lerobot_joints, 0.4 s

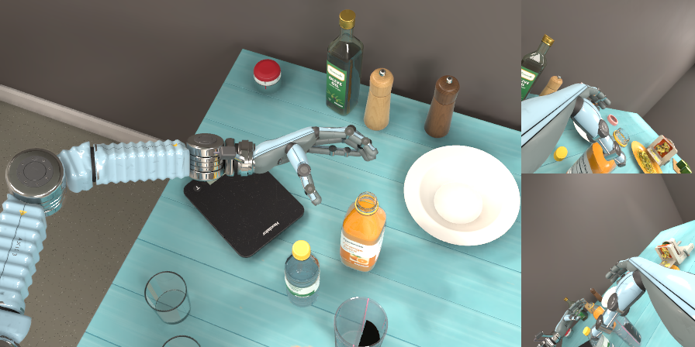R joints 57 49 -5 117 -108 59 -92, 561 -28 407, -14 96 -24, 99 14 -1, 108, tips 16 23 126, 25 155 127, 7 155 127, -11 156 122, -28 156 103. L joints 53 87 -55 79 37 13 135, 702 389 247, 42 -88 -21, -91 -42 -5, 108, tips 16 -23 126, 25 -155 127, 7 -155 127, -11 -156 122, -28 -156 103. Torso joints 317. Camera 457 -210 1363, 8 50 -86, 96 -27 -6
{"right_j1.pos": 56.6, "right_j2.pos": 49.2, "right_j3.pos": -5.3, "right_j4.pos": 116.6, "right_j5.pos": -107.7, "right_j6.pos": 59.2, "right_j7.pos": -91.8, "right_grip.pos": 100, "right_thumb_x.pos": 16.1, "right_thumb_y.pos": 22.8, "right_thumb_z.pos": 126.3, "right_index_x.pos": 24.9, "right_index_y.pos": 155.3, "right_index_z.pos": 127.3, "right_middle_x.pos": 6.5, "right_middle_y.pos": 155.1, "right_middle_z.pos": 127.3, "right_ring_x.pos": -11.4, "right_ring_y.pos": 155.8, "right_ring_z.pos": 122.5, "right_little_x.pos": -28.0, "right_little_y.pos": 155.9, "right_little_z.pos": 103.0, "left_j1.pos": 52.6, "left_j2.pos": 87.0, "left_j3.pos": -55.3, "left_j4.pos": 79.3, "left_j5.pos": 36.7, "left_j6.pos": 13.2, "left_j7.pos": 135.2, "left_grip.pos": 100, "left_thumb_x.pos": 16.1, "left_thumb_y.pos": -22.9, "left_thumb_z.pos": 126.3, "left_index_x.pos": 24.9, "left_index_y.pos": -155.2, "left_index_z.pos": 127.3, "left_middle_x.pos": 6.5, "left_middle_y.pos": -155.1, "left_middle_z.pos": 127.3, "left_ring_x.pos": -11.4, "left_ring_y.pos": -155.9, "left_ring_z.pos": 122.4, "left_little_x.pos": -28.0, "left_little_y.pos": -155.7, "left_little_z.pos": 103.1, "t1.pos": 317.3}

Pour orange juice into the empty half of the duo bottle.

{"right_j1.pos": 56.6, "right_j2.pos": 49.2, "right_j3.pos": -5.3, "right_j4.pos": 116.5, "right_j5.pos": -107.6, "right_j6.pos": 59.2, "right_j7.pos": -91.9, "right_grip.pos": 100, "right_thumb_x.pos": 16.1, "right_thumb_y.pos": 22.8, "right_thumb_z.pos": 126.3, "right_index_x.pos": 24.9, "right_index_y.pos": 155.3, "right_index_z.pos": 127.3, "right_middle_x.pos": 6.6, "right_middle_y.pos": 155.1, "right_middle_z.pos": 127.3, "right_ring_x.pos": -11.4, "right_ring_y.pos": 155.8, "right_ring_z.pos": 122.5, "right_little_x.pos": -28.0, "right_little_y.pos": 155.9, "right_little_z.pos": 103.0, "left_j1.pos": 54.6, "left_j2.pos": 86.5, "left_j3.pos": -58.3, "left_j4.pos": 78.0, "left_j5.pos": 35.1, "left_j6.pos": 14.7, "left_j7.pos": 136.8, "left_grip.pos": 100, "left_thumb_x.pos": 16.1, "left_thumb_y.pos": -22.9, "left_thumb_z.pos": 126.3, "left_index_x.pos": 24.9, "left_index_y.pos": -155.3, "left_index_z.pos": 127.3, "left_middle_x.pos": 6.5, "left_middle_y.pos": -155.1, "left_middle_z.pos": 127.3, "left_ring_x.pos": -11.4, "left_ring_y.pos": -155.8, "left_ring_z.pos": 122.4, "left_little_x.pos": -28.0, "left_little_y.pos": -155.7, "left_little_z.pos": 103.1, "t1.pos": 317.3}
